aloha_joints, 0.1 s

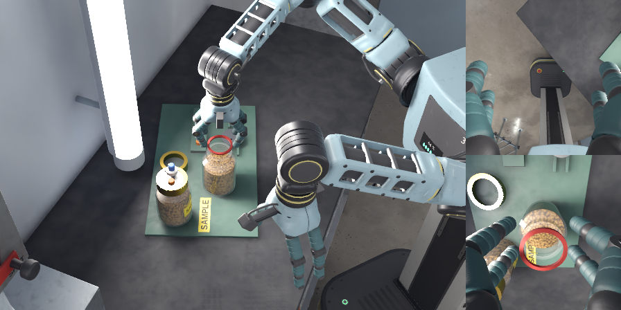R joints -37 136 33 93 -58 81 54, 486 -325 160, -4 -9 -100, -89 45 0, 55, tips 19 -36 131, 19 35 131, -19 36 131, -19 -36 131. L joints 124 -7 -130 20 -38 109 -66, 569 83 321, 0 0 -100, 0 -100 0, 112, tips 19 66 131, 19 -66 131, -19 -66 131, -19 66 131. Torso joints 618. Base. Camera 909 509 1122, -32 -59 -74, -89 46 2
[2.173, -0.127, -2.277, 0.348, -0.663, 1.904, -1.159, 1.00, 0.019, 0.066, 0.131, 0.019, -0.066, 0.131, -0.019, -0.066, 0.131, -0.019, 0.066, 0.131, -0.645, 2.370, 0.573, 1.631, -1.019, 1.408, 0.941, 0.49, 0.019, -0.036, 0.131, 0.019, 0.035, 0.131, -0.019, 0.036, 0.131, -0.019, -0.036, 0.131, 0.618, 0.000, 0.000, 0.000]

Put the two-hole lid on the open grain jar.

[2.169, -0.131, -2.277, 0.338, -0.664, 1.908, -1.163, 1.00, 0.019, 0.066, 0.131, 0.019, -0.066, 0.131, -0.019, -0.066, 0.131, -0.019, 0.066, 0.131, -0.670, 2.381, 0.579, 1.623, -1.027, 1.408, 0.946, 0.49, 0.019, -0.036, 0.131, 0.019, 0.035, 0.131, -0.019, 0.035, 0.131, -0.019, -0.036, 0.131, 0.618, 0.000, 0.000, 0.000]
